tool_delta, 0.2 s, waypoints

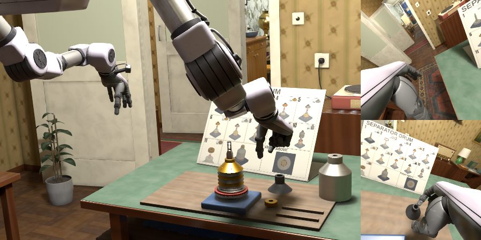R 216 431 1415, -17 97 19, 75 1 66, 23, tips 15 20 124, 23 72 126, 5 43 74, -11 40 65, -27 37 59. L -224 351 1777, 0 100 0, -21 0 -98, 96, tips 15 12 123, 26 -105 124, 5 -106 125, -16 -106 122, -40 -102 103. Base. Camera 575, -1 22 97, 100 6 0

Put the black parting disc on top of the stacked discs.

R489563562502491484499t500500500i500499500m500500500r500500500l500500500 L500500501500500500500 B500500500
